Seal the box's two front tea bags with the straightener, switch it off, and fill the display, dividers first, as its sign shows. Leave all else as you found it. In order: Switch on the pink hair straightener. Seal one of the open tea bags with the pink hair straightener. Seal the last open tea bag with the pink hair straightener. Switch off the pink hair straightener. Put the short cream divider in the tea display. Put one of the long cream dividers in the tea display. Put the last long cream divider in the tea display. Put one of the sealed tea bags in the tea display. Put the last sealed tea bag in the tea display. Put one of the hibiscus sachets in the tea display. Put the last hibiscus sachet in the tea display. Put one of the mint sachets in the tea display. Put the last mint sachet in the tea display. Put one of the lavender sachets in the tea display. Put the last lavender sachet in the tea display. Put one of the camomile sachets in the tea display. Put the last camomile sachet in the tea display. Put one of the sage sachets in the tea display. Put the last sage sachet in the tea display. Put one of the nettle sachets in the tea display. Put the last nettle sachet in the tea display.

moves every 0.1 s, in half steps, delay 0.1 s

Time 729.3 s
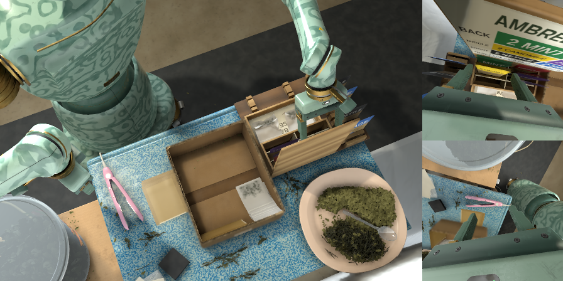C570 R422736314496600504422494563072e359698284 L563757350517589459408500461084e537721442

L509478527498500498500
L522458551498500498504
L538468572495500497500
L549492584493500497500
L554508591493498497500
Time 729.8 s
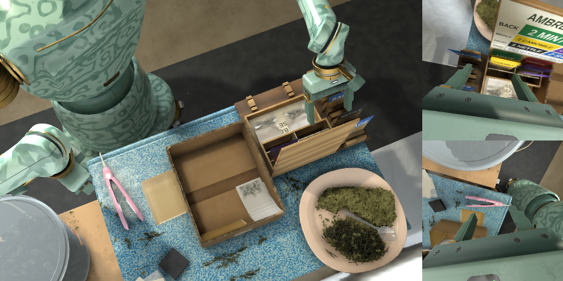C570 R422736314496600504422495563072e359698284 L570751364519588456408500461088e537719456

L552506588493498497500
L539504566
L524504540498500498500
L510502518
L501502506
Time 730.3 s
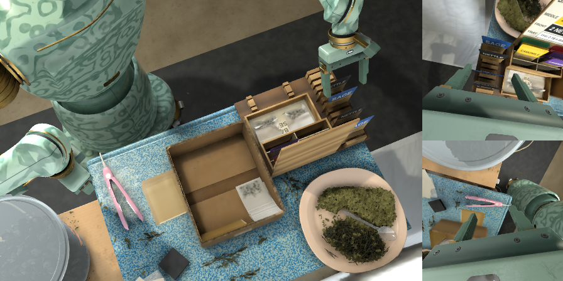C570 R422736314496600504422494563072e359698284 L579752379521586452408500461088e534719468

hold
L500502500
hold
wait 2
L500518498
L501532496
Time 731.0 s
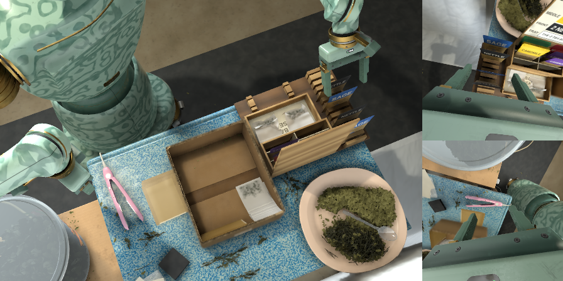C570 R422736314496600504422495563072e359698284 L579753379521586453408501461088e534719468

L501534496
L502524498
L500514500
hold
hold
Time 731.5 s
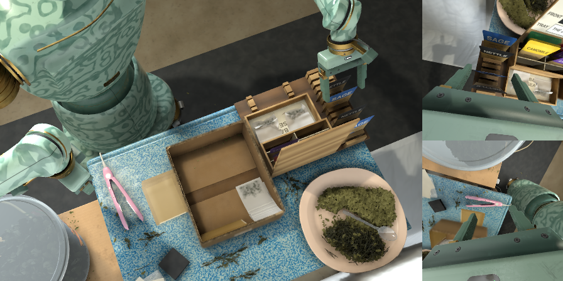C570 R422736314496600504422495563072e359698284 L580759378521586453408501461088e534721468

L500500500500500500497
hold
L500500500500500500497
hold
L498502500500500500497
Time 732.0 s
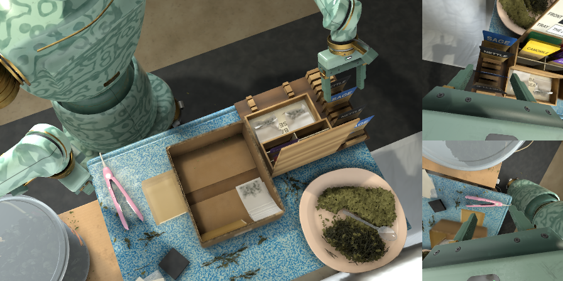C570 R422736314496600504422495563072e359698284 L580759378521586453408501461082e534721468

hold
L498502500500500500497
hold
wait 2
L500478502
L500452500
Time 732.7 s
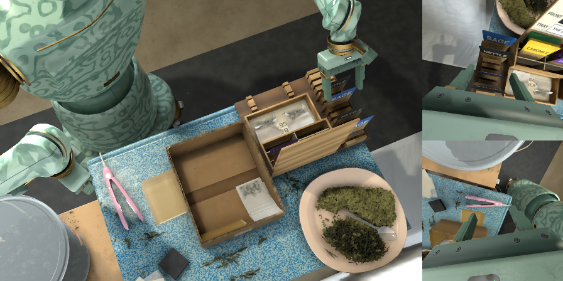C570 R422736314496600504422494563072e359698284 L580759378521586453408501461079e534721467

L500424500
L498406498
L500396498
L495402495
L467432476
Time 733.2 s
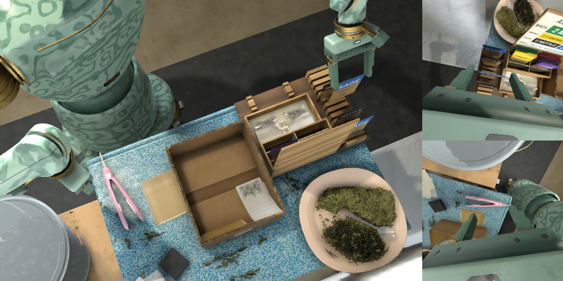C570 R422736314496600504422495563072e359698284 L580736378521586453408500461079e536712463

L438466453502500502500
L421490440
L416498435502502502500
L416500435502502502500e505484452
L416500437504500501500
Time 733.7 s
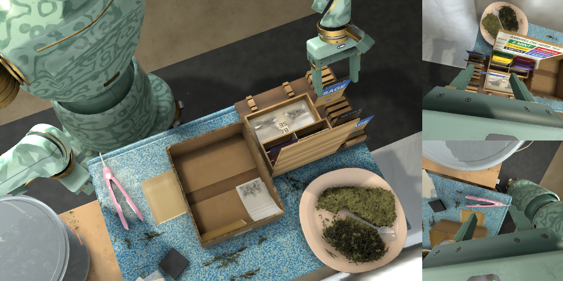C570 R422736314496600504422494563072e359698284 L562728364520587454408500461079e538708453

L414500437502500502500
L417504439502502502500
L428520445502502502500
L441536457
L465556476500500502500
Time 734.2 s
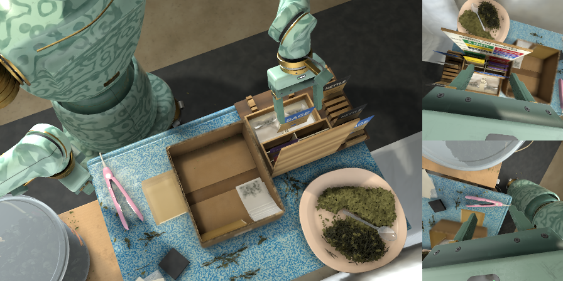C570 R422736314496600504422495563072e359698284 L543729349519588456408501461079e538706441

L488560492
L498542500
hold
hold
L500502502
